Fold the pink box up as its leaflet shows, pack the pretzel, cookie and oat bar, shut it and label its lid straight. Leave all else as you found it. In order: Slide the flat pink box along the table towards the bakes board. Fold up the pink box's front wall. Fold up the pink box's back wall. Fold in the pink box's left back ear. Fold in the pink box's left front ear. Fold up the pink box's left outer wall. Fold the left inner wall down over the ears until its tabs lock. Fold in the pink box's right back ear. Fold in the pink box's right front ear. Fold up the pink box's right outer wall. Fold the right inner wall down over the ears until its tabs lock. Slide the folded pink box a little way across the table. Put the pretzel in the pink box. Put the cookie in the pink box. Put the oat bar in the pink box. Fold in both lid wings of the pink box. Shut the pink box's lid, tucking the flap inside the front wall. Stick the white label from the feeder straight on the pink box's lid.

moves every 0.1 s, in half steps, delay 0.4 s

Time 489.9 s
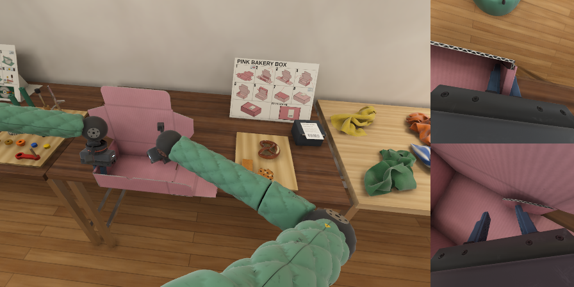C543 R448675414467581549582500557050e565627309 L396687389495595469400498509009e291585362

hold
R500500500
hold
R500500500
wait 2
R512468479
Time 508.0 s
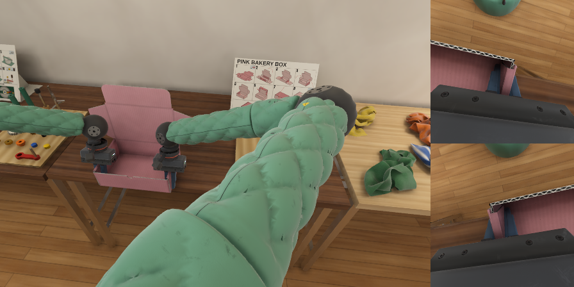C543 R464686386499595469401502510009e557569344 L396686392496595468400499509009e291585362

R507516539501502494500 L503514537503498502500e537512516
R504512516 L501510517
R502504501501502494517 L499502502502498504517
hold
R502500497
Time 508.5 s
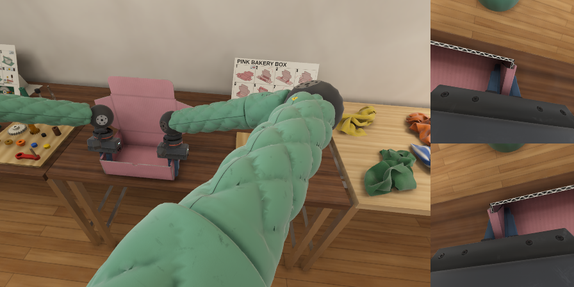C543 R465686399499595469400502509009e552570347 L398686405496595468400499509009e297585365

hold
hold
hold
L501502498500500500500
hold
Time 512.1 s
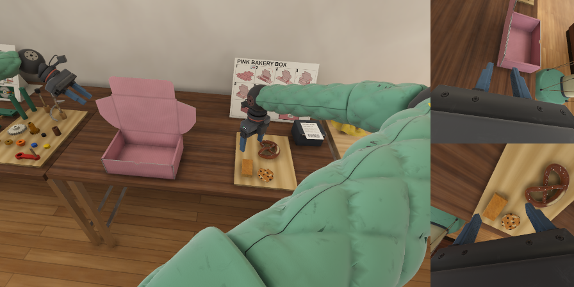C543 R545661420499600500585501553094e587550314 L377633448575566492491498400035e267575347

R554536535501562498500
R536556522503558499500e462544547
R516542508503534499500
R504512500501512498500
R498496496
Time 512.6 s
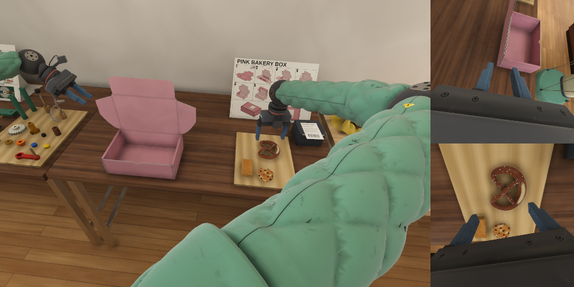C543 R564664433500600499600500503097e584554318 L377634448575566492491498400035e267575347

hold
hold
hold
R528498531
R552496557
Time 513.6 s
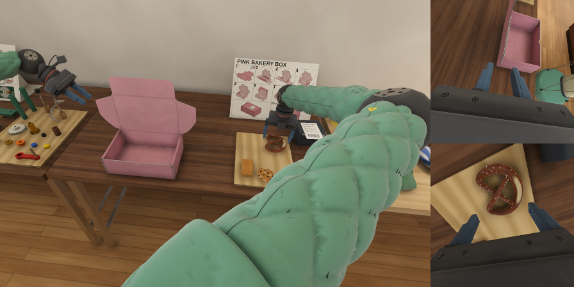C543 R576672443500600500597500475097e576562327 L377634448575566492491498400035e267575347

hold
R506512506500502500500
R512526512
R508540507e458544535
R500546500500500500497
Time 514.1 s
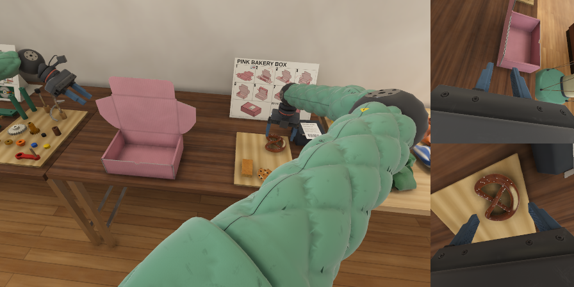C543 R576672444500600500597500475097e576562327 L377633448575566492491498400035e266575347

R499540497
R499528497501500498496
R498514496
R498504496500500500497
hold
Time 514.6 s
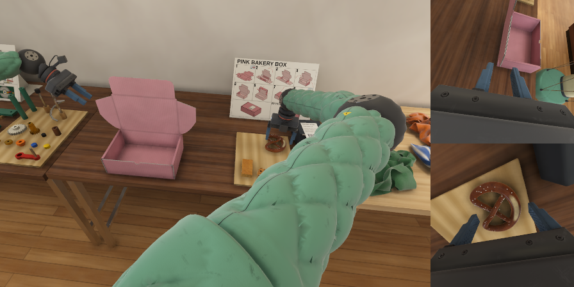C543 R578681446500600500597500475097e572568331 L377634448575566492491498400035e267575347

R498496499500500500497
hold
R499496497500500500497
hold
R499494497500500500497
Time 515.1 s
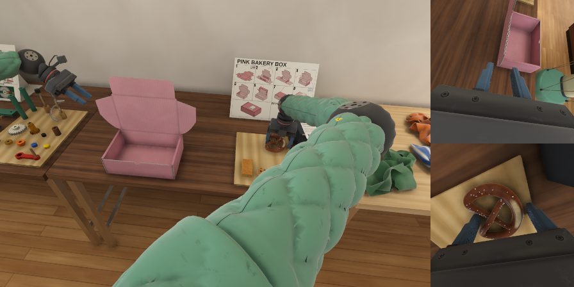C543 R578686446500600500597500475090e571571332 L377633448575566492491498400035e267575347

hold
R499494497501500498497
R499496497
R499496497500500500497
hold
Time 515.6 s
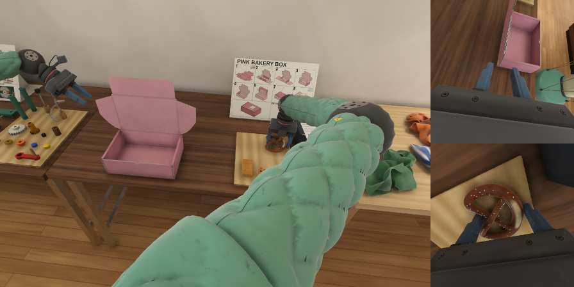C543 R578686446500600500597500475081e571571332 L377634448575566492491498400035e267575347

hold
hold
R499444497e492484509
R496394495e508454498
R484372492502500501497e515444490
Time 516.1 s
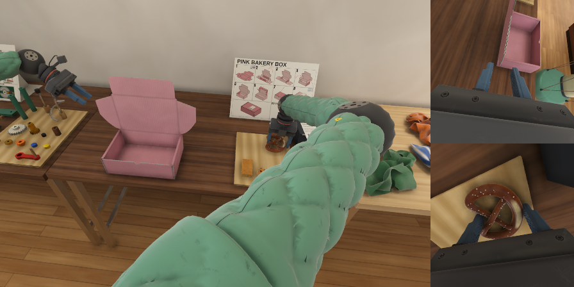C543 R578686446500600500597500475076e571571332 L377634448575566492491498400035e267575347

R465388484500500500496e509448494
R431426475500498500509e502460501
R399464469500496500500e494476506
R384488464498496499497e487488513
R385496463498496499500e484496518
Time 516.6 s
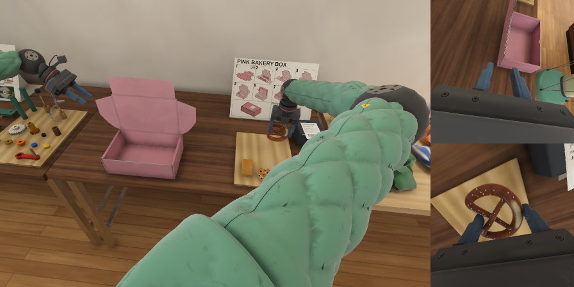C543 R576666445500600501597500475076e576560327 L377633448575566492491498400035e266575347

R381496461499496502500e482492517
R387496459499496502496e478496524
R385496458500496500509e472498530
R381494461500496500509e468494534
R384500460499496502500e467504536
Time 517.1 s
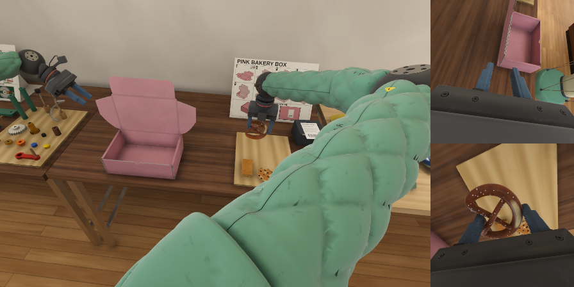C543 R548659437501600500598499478074e579550324 L377633448575566492491498400035e267575347

R382494463499496502500e462498540
R386498464500496500500e457504544
R381498465500496500500e454506545
R379498471499496502500e445508551
R381498484499496502500e434508558
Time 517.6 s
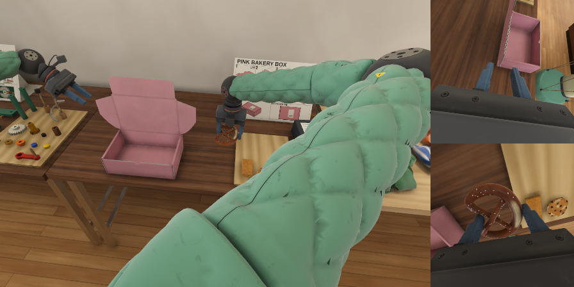C543 R516659426500600500598500481074e575545328 L377633448575566492491498400035e267575347

R377498495500496500500e424512564
R381500503500496500500e416514566
R382500505502496501500e412516564
R383500508502496501500e410518560
R383500508502496501500e406522558
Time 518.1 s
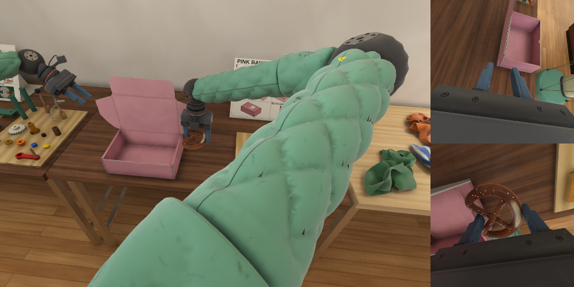C543 R484659420500600500599500485074e564543338 L377634448575566492491498400035e267575347

R383498508499496502500e404524554
R382500505499496502500e402528550
R381502507502496501500e399530546
R383498508502496501500e394526543
R388498507
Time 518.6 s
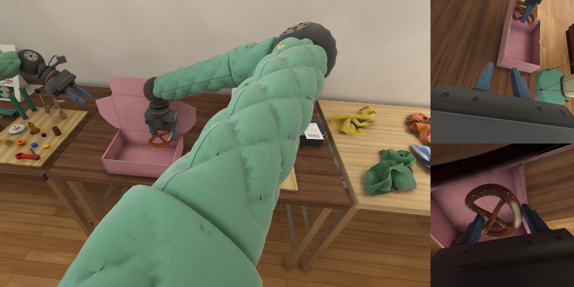C543 R451660423500600500599500489074e543544353 L377634448575566492491498400035e267575347

R432500503
R481498500
L505494496500500500500
hold
hold
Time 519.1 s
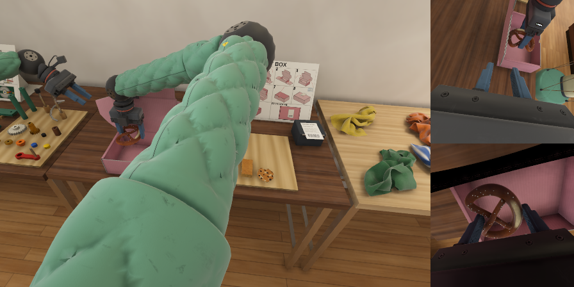C543 R419661426500600500600500492074e516549365 L377634448575566492491498400035e267575347

hold
R501496498
hold
hold
L504496498
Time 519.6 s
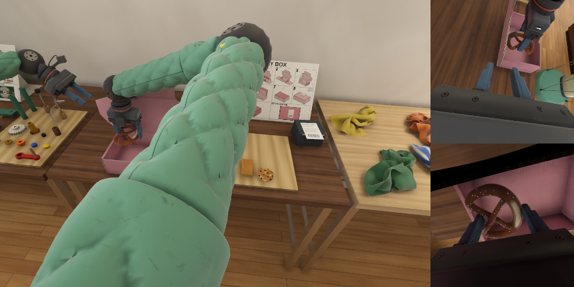C543 R419661426499600500600501492074e516549365 L377633448575566492491498400035e267575347

hold
R502496497
R502518497
R501556498e473552509
R501584498e466566510 Le516510512
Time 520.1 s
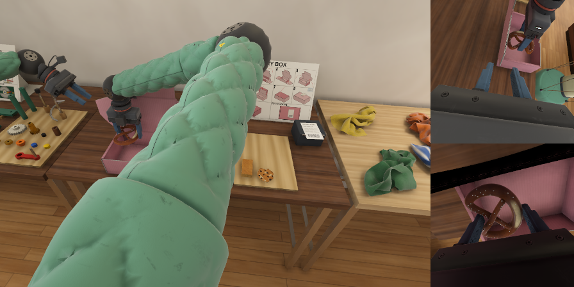C543 R419661426500600500600500492074e516549365 L377634448575566492491498400035e267575347

R501592498e467572508
R502580497e471568506
R502562497e475560503
R502538497e477544503
R502520497
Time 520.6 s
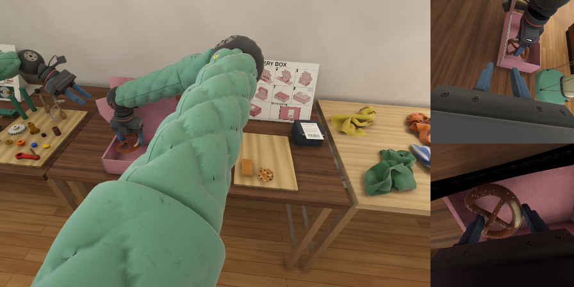C543 R419677426500600500600500492074e513558366 L377634448575566492491498400035e267575347

R502510497501500498512
hold
hold
hold
hold
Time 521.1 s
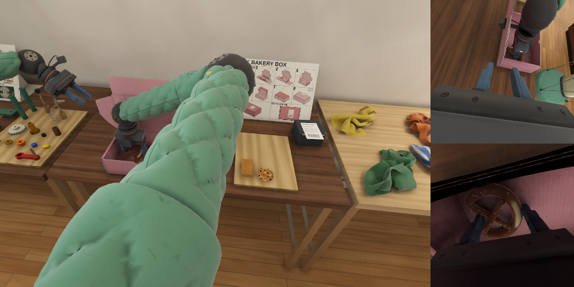C543 R419687426500600500600500492074e511565367 L377634448575566492491498400035e267575347

hold
hold
hold
R502496497
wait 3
R501442498
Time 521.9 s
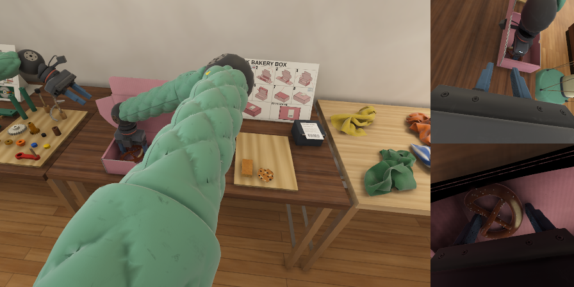C543 R419688426500600500600500492086e510565367 L377634448575566492491498400035e267575347

R505388496e518446497
R522370495500496500500e530432493 Le516508512
R543386491500490500500e543446487
R581426486500486500500e568468476
R613470480499482502500e585488468
R631494477497480501500e591502462
R631500477498480499500e589508458
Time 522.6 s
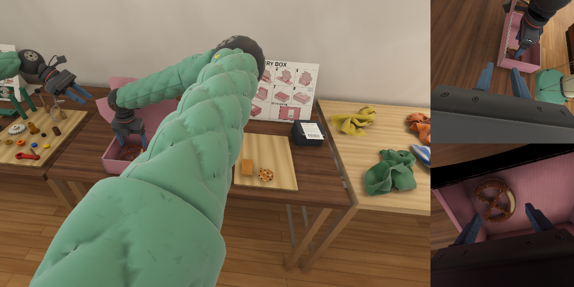C543 R421670426500600501600500493086e516553366 L377634448575566492491498400035e267574347

R627500476500480500500e583510457
R629500476500480500503e584504450
R625500475500482500500e578506449
R629502476501482498500e574508447
R631502477499480497500e571510445
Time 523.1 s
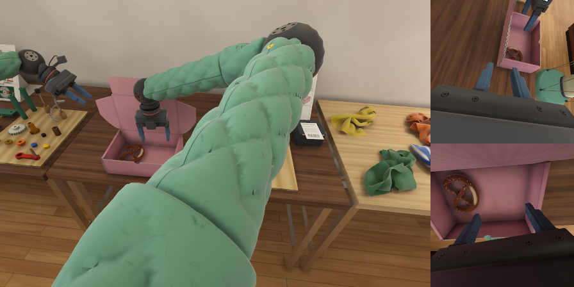C543 R449660421500600500600500509086e541545355 L377634448575566492491498400035e267574347

R628500475498480499500e568510443
R628500477500482500500e563512442
R631502477500482500500e560510440
R627502476500480500500e560532436
R627500476500480500500e563542428
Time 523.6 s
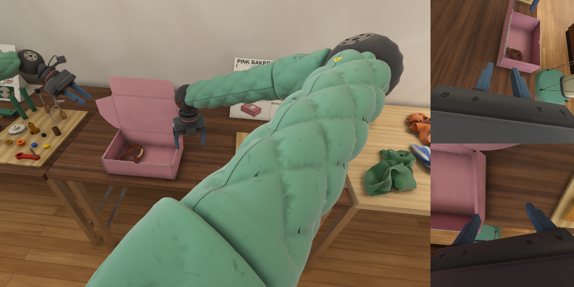C543 R487661414500600500596500530089e570544333 L377633448575566492491498400035e267575347

R628502475500482500500e551534435
R628500477501482498500e540514442
R627502476499480497500e533514450
R620506477498480499500e529512452
R600532481500482500500
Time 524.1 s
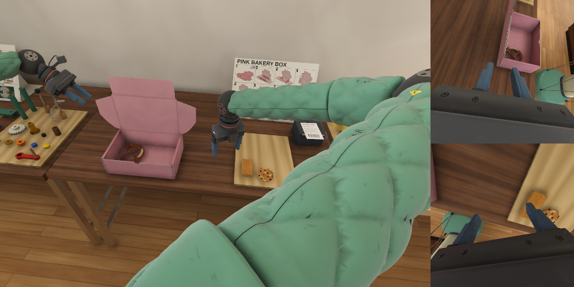C543 R519662408499600500589501545089e586548315 L377633448575566492491498400035e267575347

R576562483501482498500
R540544492501488498500
R510512499
hold
hold
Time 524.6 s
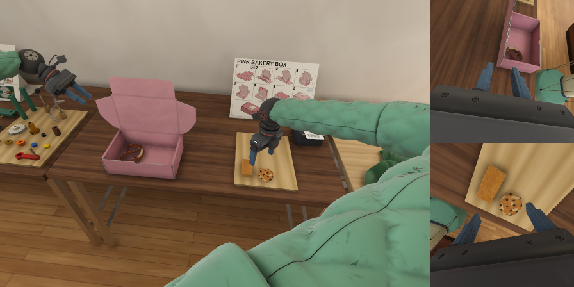C543 R552666402499600500580501560089e597552298 L377633448575566492491498400035e267575347

hold
hold
R497498498
R496498500
hold
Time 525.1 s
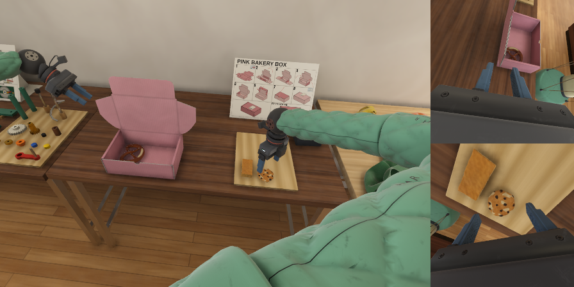C543 R557672401500600500576500565089e597554297 L377634448575566492491498400035e267575347

hold
hold
R498494496500486500500
R497494493500470500500
R498496492500466500500e491502518
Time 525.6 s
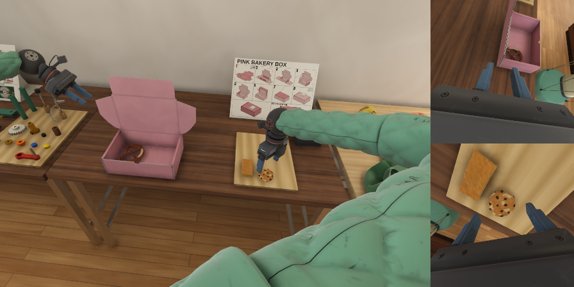C543 R557672401500600500576500564089e597555297 L377634448575566492491498400035e267575347

R499498495500468500500
R499496497500480500500
hold
hold
hold
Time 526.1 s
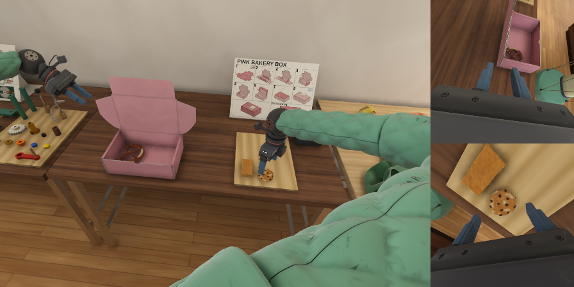C543 R556672401500600500562500579089e598554297 L377633448575566492491498400035e267575347

R499510497
R499526497
R497542498
R497548498e479522539
R498542499501500498500
R498526499501500498497
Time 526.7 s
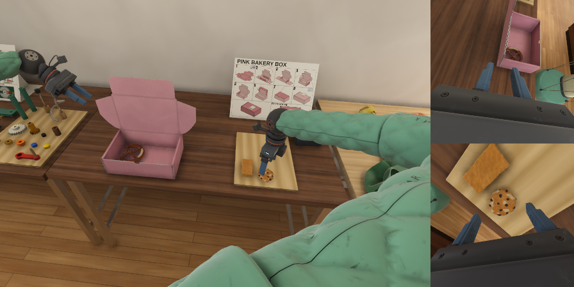C543 R557673401499600500557500582089e597555297 L377633448575566492491498400035e267574347

R498514496
R499504497
R499498497500500500497
hold
R498496499500500500497
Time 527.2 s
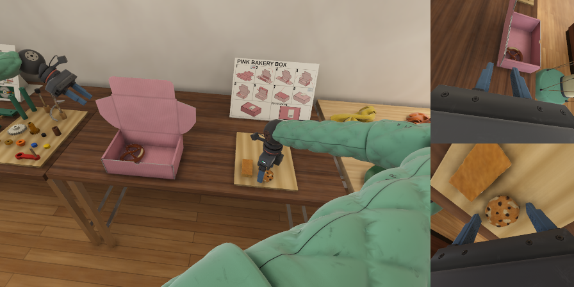C543 R556685401500600500557500582088e595559301 L377634448575566492491498400035e267575347

hold
R498496499500500500497
hold
R499496497500500500497
hold
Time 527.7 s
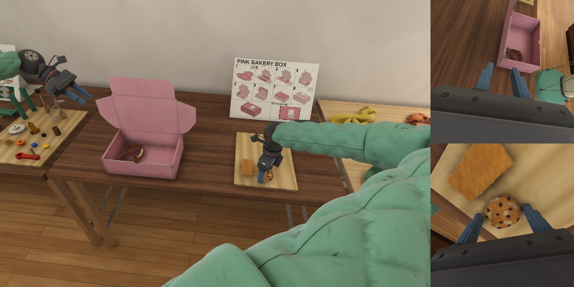C543 R556686400500600500557500582080e595559301 L377633448575566492491498400035e267575347

R499496497501500498497
hold
R498496499500500500497
hold
R498496499500500500497
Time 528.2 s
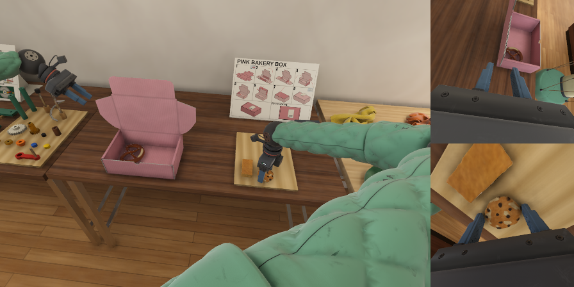C543 R556686400500600500557501582074e595559301 L377634448575566492491498400035e267575347

hold
hold
R499496497
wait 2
R499448497
R497398498e509468485
R485380498500508500500e507458488 Le514506511
R465390500500518500500e498464503
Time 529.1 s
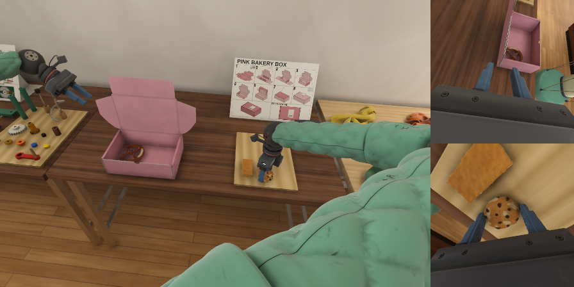C543 R556686400500600500557500582068e595559301 L377634448575566492491498400035e267575347

R432428503500524500500e485478528 Le516514512
R400460507500528500500e468484556
R385490508498530499500
R380494509500532500500
R380496504500530500500e453500577
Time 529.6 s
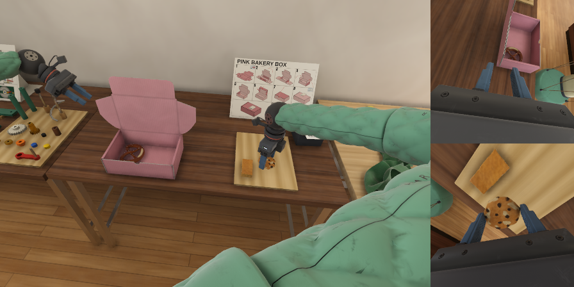C543 R553664401500600500562500578068e598551295 L377633447575566492491498400035e267574347

R381498503499530502500e447500580
R380500504501530503500e441500581
R385502505500530500500
R383496508500530500500
R384498506500530500500e433510576
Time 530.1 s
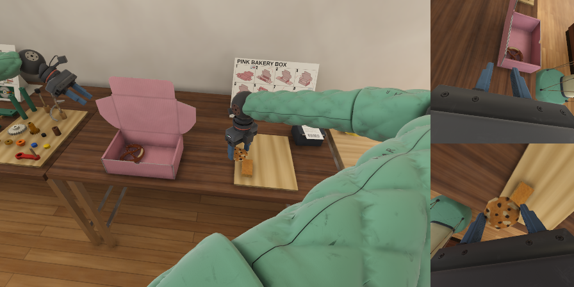C543 R524659403501600500581499558068e590548309 L377634448575566492491498400035e267575347

R383500504500530500500e424506578
R384498506502530501500e421512576
R384500506502530501500e422514570
R386498506501530503500e415518570
R387500504499530502500e413520566
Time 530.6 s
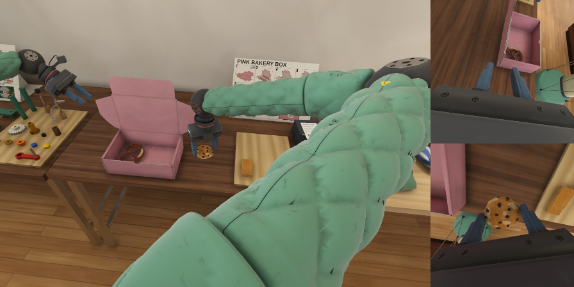C543 R492660406500600500595500532068e575548328 L377634448575566492491498400035e267575347

R385498505500528500500e407516565
R387500504500522500500e408524559
R391496506502516501500e412520552
R435498503502508501500e440518534
Re476518513
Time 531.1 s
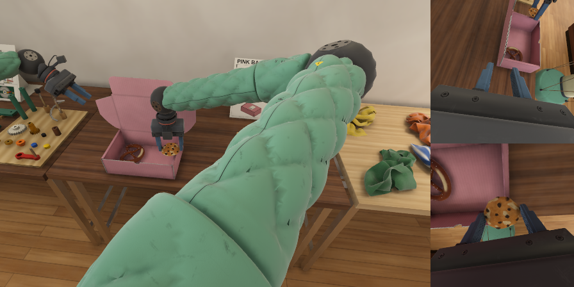C543 R459660408500600500600500504068e555549346 L377633448575566492491498400035e267574347

hold
hold
hold
hold
R501498498
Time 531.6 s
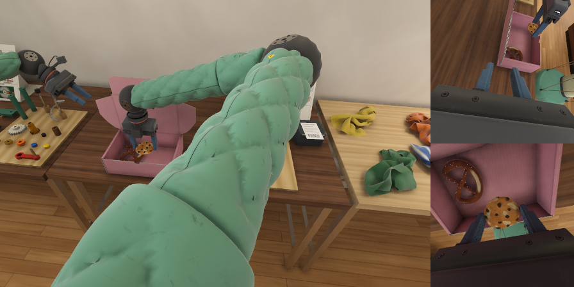C543 R438661410501600500600499492068e540551356 L377634448575566492491498400035e267574347

hold
R504498498
hold
hold
hold
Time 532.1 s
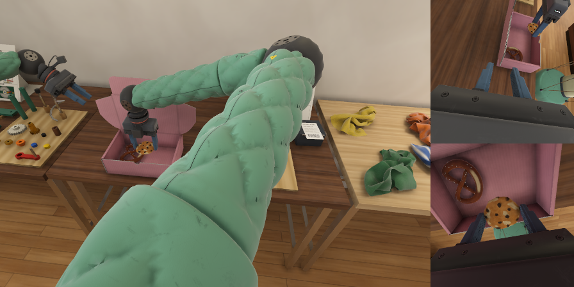C543 R438661410500600500600500492068e540551356 L377634448575566492491498400035e267574347

R501536498
R501576498e473556514
R502596497e467564515
R503588499e472562511
R502568497e476552509
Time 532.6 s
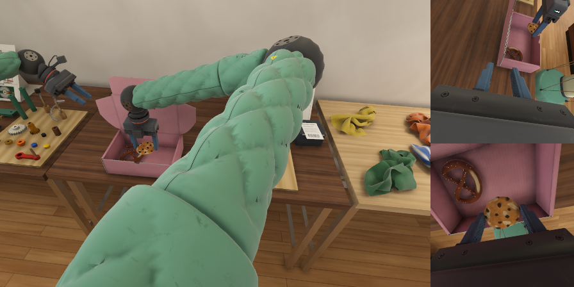C543 R439661410500600500600500492068e540551355 L377634448575566492491498400035e267574347

R502552497
R502528497
R502514497500500500512
hold
hold
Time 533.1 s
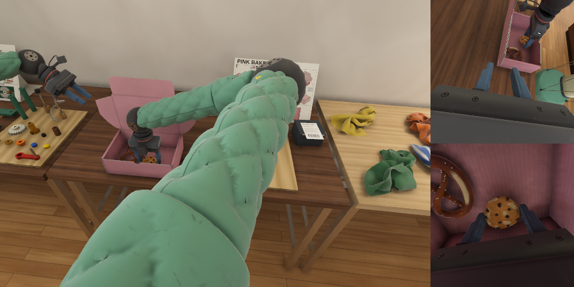C543 R439684410500600500600500492068e535565358 L377634448575566492491498400035e267575347

R501498498
hold
hold
hold
hold
hold
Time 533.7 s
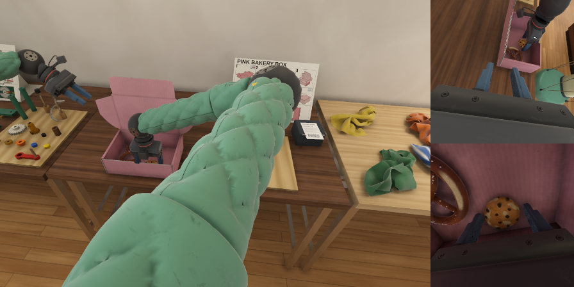C543 R439688410500600500600500492080e534567358 L377634448575566492491498400035e267575347

hold
R504496498
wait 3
R501446498
R502396497e514448497
R513378498e521436492 Le518510513
R528390496500502500500e530446485 Le518510513
R567422498e553464471
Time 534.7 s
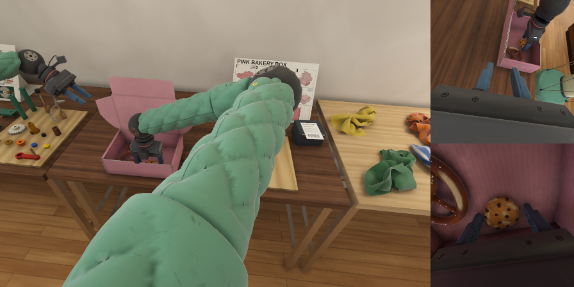C543 R439684410500600500600500492080e536565357 L377634448575566492491498400035e267575347

R600464498500502500497e566484461
R619490497500502500496e573498453
R623500498e572506450
R619498500500502500500e564504452
R620502496498502499497e559508454
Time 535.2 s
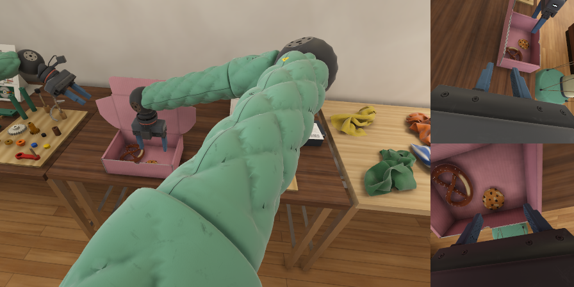C543 R449661410500600501600500491080e546551352 L377633448575566492491498400035e267575347

R618502495498502499500e554510453
R620500498500502500497e553510451
R621504497e553516448
R620502498500502500500e546512451
R620502498e539508456
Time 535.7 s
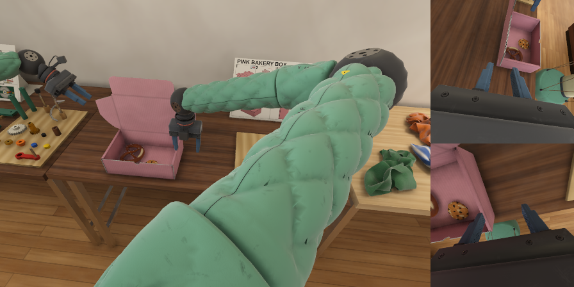C543 R481661409500600500599500489073e567549337 L377634448575566492491498400035e267575347

R620500498501502498497e536508456
R619502497501502498496e532512459
R614508497e526514464
R595534497500502500500e511524486
R567558498
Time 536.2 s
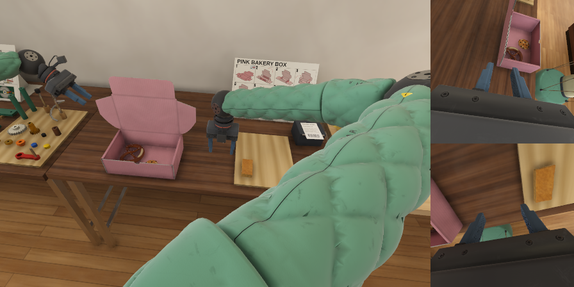C543 R517662409500600500599500487067e585550317 L377634448575566492491498400035e267575347

R534546497
hold
R498496499
hold
R498498496
